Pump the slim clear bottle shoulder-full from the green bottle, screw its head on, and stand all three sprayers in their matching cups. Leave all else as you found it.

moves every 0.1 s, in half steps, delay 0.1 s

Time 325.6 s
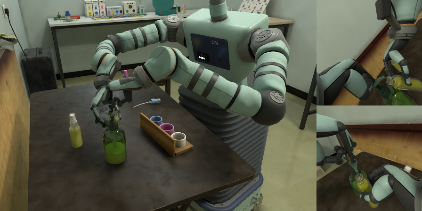C526 R465596422560569459428524435025t511519604i518556606m503557606e449563529 L467581410466594494592535517000t518463568i514459605m505463563e571575400

R500500500 L500502500
R502498503 L502484503
L503476505
R502496503 L503478505
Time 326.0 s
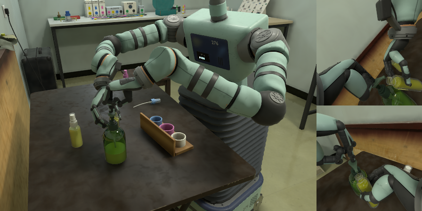C526 R465596422560569459428524436025t511519604i518556606m503557606e448564530 L467579410466594494592534517000t518463568i514459605m505463563e570573399

L501494502
R501494502 L499514498
R500496500 L499522498
L500526500
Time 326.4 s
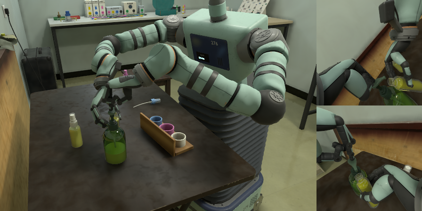C526 R464596422560569459428524436025t511519604i518556606m503557606e448563530 L467579410466594494592534517000t518463568i514460605m505463563e570573399

R499500498 L497528500
hold
R500498500 L500502500
R502498503 L502484503
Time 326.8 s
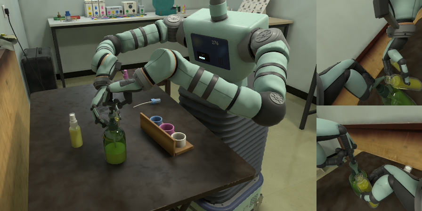C526 R464596422560569459428524435025t511519604i518556606m503557606e449563529 L467581410466594494592535517000t518463568i514460605m505463563e571574400

R503498505 L503476505
L503478505
R501494502 L501494502
R500494500 L499514498
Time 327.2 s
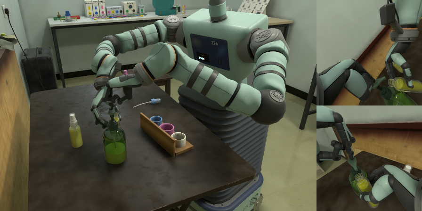C526 R464596422560569459428524436025t511519604i518556606m503557606e448564530 L467578410467594494593534517000t518463568i514460605m505463563e570572399

L499522498
L500526500
L497528500
R497500500
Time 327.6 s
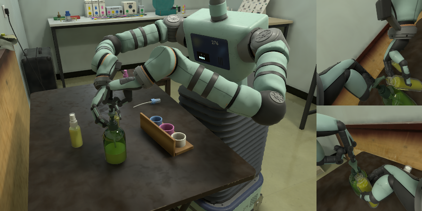C526 R465596422560569459428524435025t511519604i518556606m503557606e448563529 L467581410466594494592535517000t518463568i514459605m505463563e571574400

R500498500 L500502500
R502498503 L502484503
L503476505
R502496503 L503478505
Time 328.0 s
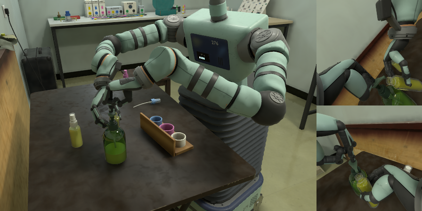C526 R465596422560569459428524435025t511519604i518556606m503557606e448563530 L467579410466594494592534517000t518463568i514459605m505463563e570573399

L501494502
R501494502 L499514498
R500496500 L499522498
L500526500
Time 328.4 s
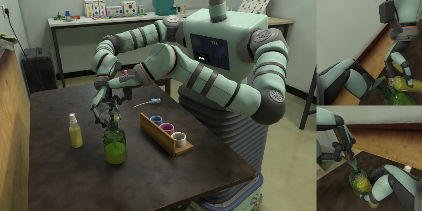C526 R464596422560569459428524435025t511519604i518556606m503557606e448563530 L467579410466594494592534517000t518463568i514460605m505463563e570573399

R499500498 L497528500
L497516500
R500498500 L500472500
R502498503 L501432502
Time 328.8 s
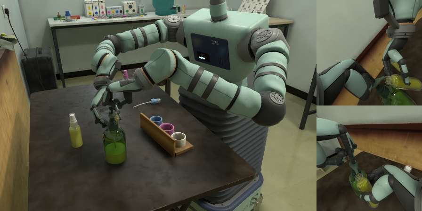C526 R464596421560569459428524435025t511519604i518556606m503557606e448563529 L467580410466594494592534517000t518463568i514460605m505463563e570573399

L502444503
hold
hold
hold
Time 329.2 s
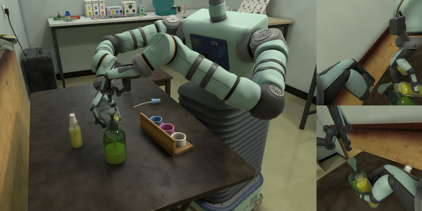C526 R464596422560569459428524436025t511519604i518556606m503557606e448563530 L467572410467594494592534517000t518463568i514460605m505463563e569568398

L501496502
hold
hold
hold
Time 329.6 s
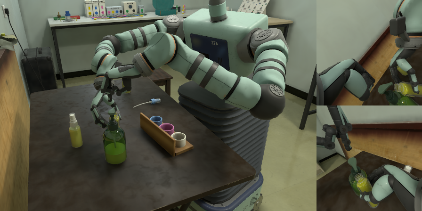C526 R464596422560569459428524436025t511519604i518556606m503557606e448563530 L467572410467594494592534517000t518463568i514460605m505463563e569568398

hold
hold
hold
hold
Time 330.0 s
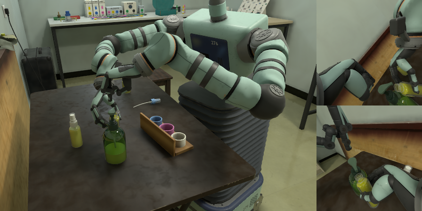C526 R464596422560569459428524435025t511519604i518556606m503557606e448563530 L467572410467594494592534517000t518463568i514460605m505463563e569568398

hold
hold
hold
Lt500499501i500498501
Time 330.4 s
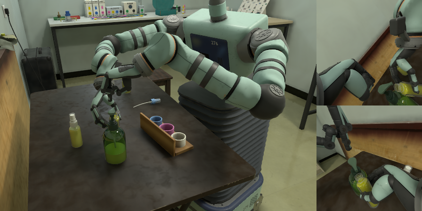C526 R464596422560569459428524435025t511519604i518556606m503557606e448563530 L467572410467594494592534517000t518463568i514460605m505463563e569568398

Lt499500512i499487503m499500507
Lt497514531i500475504m499492525
Lt495538535i503463501m499468539
Lt496543525i504463498m501455535
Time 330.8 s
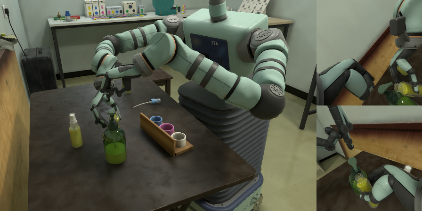C526 R464596422560569459428524435025t511519604i518556606m503557606e448563530 L467572410467594494592534517001t516467587i514444608m504462578e569568398

Lt498535509i504477497m501458519
Lt499519498i504484496m501472504
Lt500509498m500486500
hold
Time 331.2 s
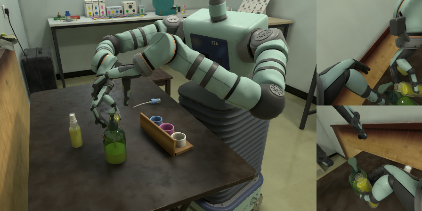C526 R464596422560569459428524435025t511519604i518556606m503557606e448563530 L467572410467594494592534517080t513507604i519414605m505415606e569568398

Lm500497500
hold
hold
R495496513 L501486502
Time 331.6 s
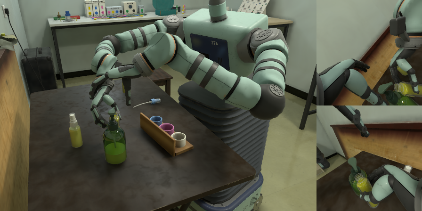C526 R464596422560569459428524435025t511519604i518556606m503557606e448563530 L467572410467594494592534517081t513511603i520411604m505411606e569568398

R487494526 L501470502
R479484537 L502456503
R476474539 L501448504
R481460533 L501452502
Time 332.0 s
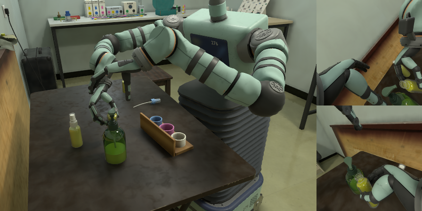C526 R461594427560569459427524436025t511519604i518556606m503557606e446562537 L467565410467594494593534517081t513511603i520411604m505411605e567563398

R488448521 L501464502
R495450511 L503480500
R501462504 L503492500
R503478500
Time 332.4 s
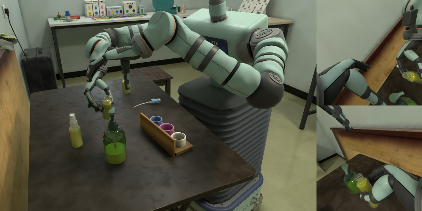C526 R458585431560569459427524436025t511519604i518556606m503557606e444556539 L467559410467594494593534517081t513511603i520411604m505411605e566560398

hold
hold
hold
hold
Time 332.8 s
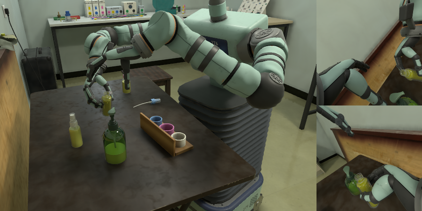C526 R458583431560569459428524436025t511519604i518556606m503557606e444556539 L467559410467594494593534517081t513511603i520411604m505411605e566560398

hold
L504494502
hold
hold
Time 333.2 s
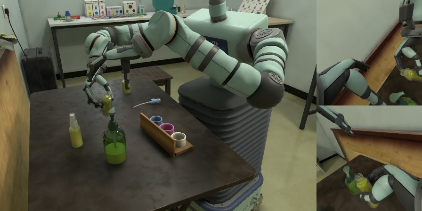C526 R458583431560569459428524435025t511519604i518556606m503557606e444556539 L467559410467594494592534517081t513511603i520411604m505411605e566560398

hold
L501498502
hold
hold
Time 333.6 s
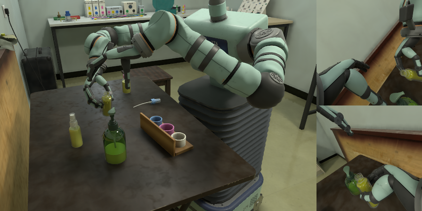C526 R458583431560569459428524435025t511519604i518556606m503557606e444556539 L467559410467594494592534517081t513511603i520411604m505411605e566560398

hold
B500495494
B499485479
B497472462
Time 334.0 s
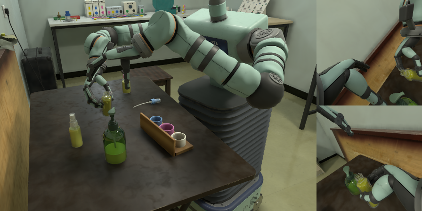C526 R456583433559569458427524437025t511519604i518556606m503557606e443556545 L465559412466594495593534516081t513511603i520411604m505411605e561560400

B496461448
R495494513 B495455440
R500494507 B494454438
B495458442
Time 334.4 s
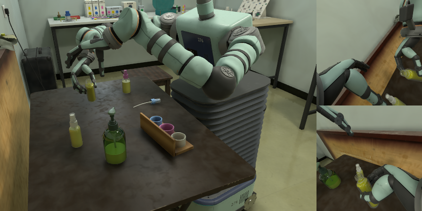C526 R431584471552569449417524449025t511519604i518556606m503557606e437556585 L436559449466594500594534500081t513511603i520411604m505411605e528560422

B496465452
B497476467
B499489485
hold
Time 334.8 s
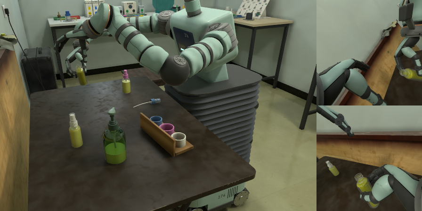C526 R418583502545569442412524460025t511519604i518556606m503557606e438556608 L420559479467594504593534488081t513511603i520411604m505411605e511560436

hold
hold
hold
hold
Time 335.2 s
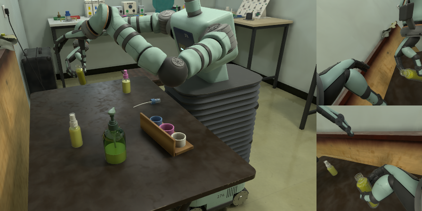C526 R418583500544569443411524460025t511519604i518556606m503557606e438556608 L421559477466594505593534489081t513511603i520411604m505411605e511560436

hold
hold
hold
hold
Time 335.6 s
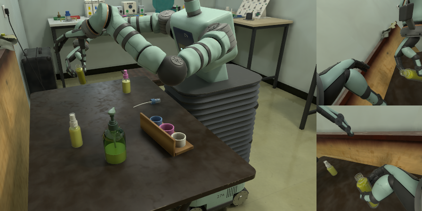C526 R418583501545569443412524460025t511519604i518556606m503557606e437556608 L420559478466594504593534488081t513511603i520411604m505411605e511560436

hold
hold
hold
hold
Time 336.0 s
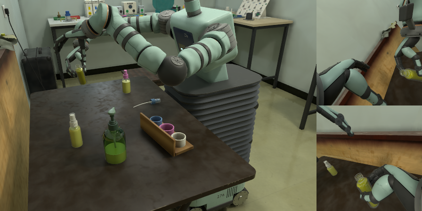C526 R418583501545569443412524460025t511519604i518556606m503557606e437556608 L420559478466594504593534488081t513511603i520411604m505411605e511560436

R503492500 L503492500
R504474502e505474497 L504474502e505474504
R505454504500500503500e513446498 L507454503500500503500e512448506
R505442504e518434495 L510442503e515438511
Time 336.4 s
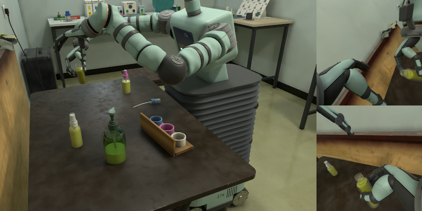C526 R418580500544569443411524460025t511519604i518556606m503557606e439549608 L420555478466594504593534488081t513511603i520411604m505411605e513554436

R507446503e518440490 L507448503e512442514
R503456500e516446489 L501458502e509448516
R497472500e518456487 L496472498e509458516
R494492499500500497500e514472488 L494492499500500497500e506474513
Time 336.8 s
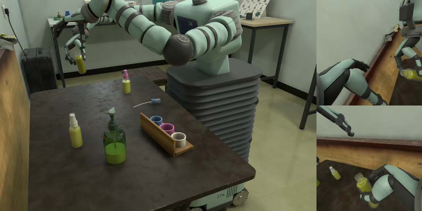C526 R419569501544569443411523460025t511519604i518556606m503557606e443536607 L421545478465594504593535488081t513511603i520411604m505411605e516542439

L498502501
R501502502 L500502500
hold
hold
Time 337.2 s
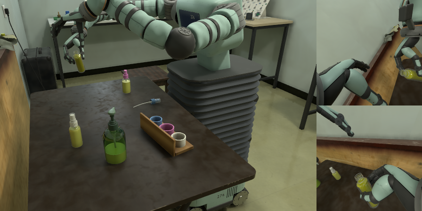C526 R418570500545569443412524460025t511519604i518556606m503557606e443535606 L420545478467594505593534488081t513511603i520411604m505411605e516541440

hold
hold
hold
hold
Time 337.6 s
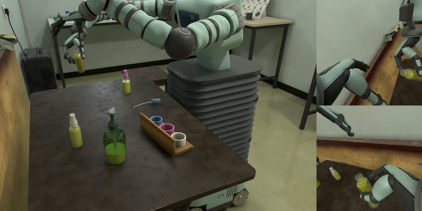C526 R418569501545569443412524460025t511519604i518556606m503557606e443535606 L420545478466594504593534488081t513511603i520411604m505411605e516541440

hold
hold
hold
hold
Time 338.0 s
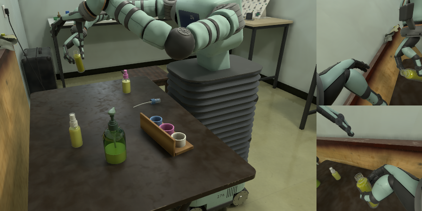C526 R418569500545569443412524460025t511519604i518556606m503557606e443535606 L420545478466594504593534488081t513511603i520411604m505411605e516541440

hold
hold
hold
hold
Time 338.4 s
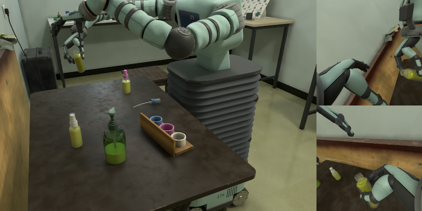C526 R418569500545569443412524460025t511519604i518556606m503557606e443535606 L420545478466594504593534488081t513511603i520411604m505411605e516541440

hold
hold
hold
L517506507497506500500t499496501i500508501m500504500
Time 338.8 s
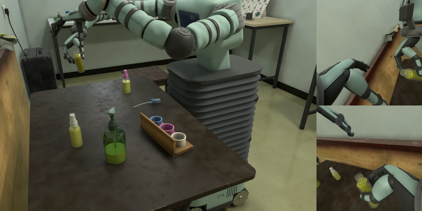C526 R418569500545569443412524460025t511519604i518556606m503557606e443535606 L420545478466594504593534488081t513511603i520411604m505411605e516541440

L534518513496512498500t499490501i500513501m500509499
L555534520492520496500t500488501i500515501m500511500
L572544525489528495500t500486500i500513500m500512500
L582552530489532495500t500488500i500505500m500512500
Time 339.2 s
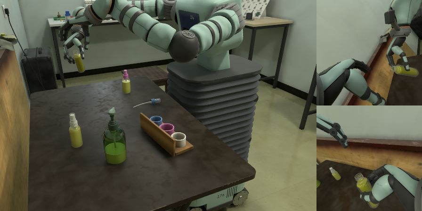C526 R418569501545569443412524460025t511519604i518556606m503557606e443535606 L429551481469595504592531476066t513501604i520425605m505420605e523544435

L586554532488534494500t500494500i500505500m500510500
L586556532488534494500t500494500i500503500m500505500
L585556534490534492500t500495500m500501500
L585556534489534491500t501483498i499508499m500506499
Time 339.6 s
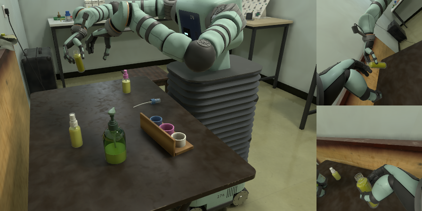C526 R418569500545569443412524460025t511519604i518556606m503557606e443535606 L445562487472596502585526455049t513492604i520430605m505430605e532548431

L586556532487534492500t500497500i500502500m500502500
L586558532488534494500t500502500i500499500m500501500
L586558532488534494500
L587556534487534492500e530524498
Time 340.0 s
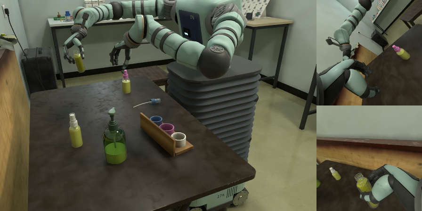C526 R418569500545569443412524460025t511519604i518556606m503557606e443535606 L464575493477597500572517433039t513485604i520434605m505433605e541552428

L586556535487534492500
L586556535490534492500
L583558532490534492500
L569562525490528492500
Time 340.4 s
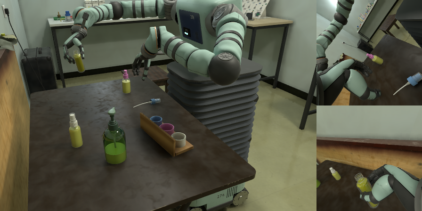C526 R418569500545569443412524460025t511519604i518556606m503557606e444535606 L483589501481598496553507415044t513489604i520432605m505432605e549557427

L550564519492520496500
L528556512496510498500
L512542506499504498500
L504520502
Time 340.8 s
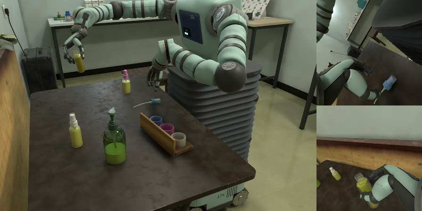C526 R418569500545569443412524460025t511519604i518556606m503557606e444535606 L494602505483598493539501408044t513489604i520432605m505432605e553564429

hold
L501498502
hold
hold
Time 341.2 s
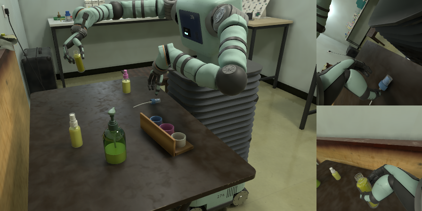C526 R418569500545569443412524460025t511519604i518556606m503557606e444535606 L494606505484598493539500408044t513489604i520432605m505432605e554566429

hold
hold
hold
L500514503t500498500i500501500m500501500
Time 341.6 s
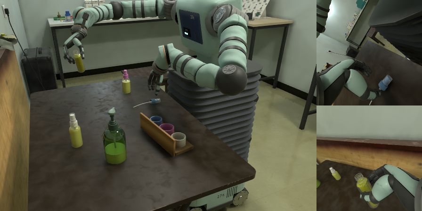C526 R418569500545569443412524460025t511519604i518556606m503557606e444535606 L494606505484598493539500408044t513489604i520432605m505432605e554566429

L498532501t500492500i500504500m500503500
L498542501t500498500i500501500m500501500
L498544501t500492500i500504500m500504500
L498536501t500499500i500502500m500502500
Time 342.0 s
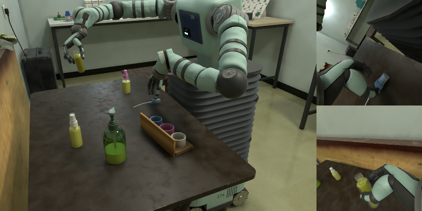C526 R418569500545569443412524460025t511519604i518556606m503557606e444535606 L493612505484598494539500408038t513485604i520434605m505434605e556570431

L501524502t500496500i500505500m500505500
L501510502t500497500i500505500m500505500
hold
Lt500496500i500504500m500505500
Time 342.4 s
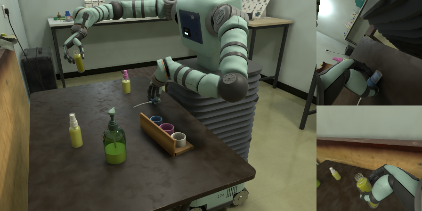C526 R418569500545569443412524460025t511519604i518556606m503557606e444535606 L493618505484598494539500408029t513481604i520439605m505439605e557573432

Lt500496500i500504500m500504500
Lt500496500i500504500m500504500
Lt500496500i500504500m500505500
Lt500499500i500504500
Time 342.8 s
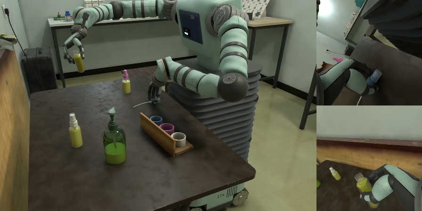C526 R418569500545569443412524460025t511519604i518556606m503557606e444535606 L493618505484598493539500408021t513477605i520443605m505443605e557573432

Lt500501500i500505500m500499500
Lt500494499i500502500m500502499
Lt501486496i499504499m500505498
Lt502479493i499507497m500509496
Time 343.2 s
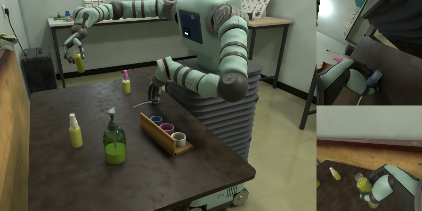C526 R418569500545569443412524460025t511519604i518556606m503557606e444535606 L493618505484598493539500408020t513478605i520446606m505445605e557573432

hold
Lt501488497i499506498m500507498
Lm500507498
hold
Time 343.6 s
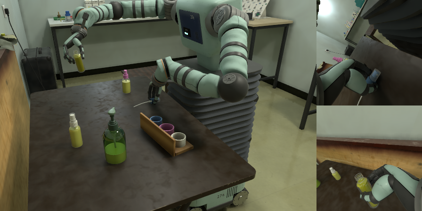C526 R418569500545569443412524460025t511519604i518556606m503557606e444535606 L493618505484598493539500408017t514475604i520446605m505445605e557573432

hold
hold
L500498503
hold
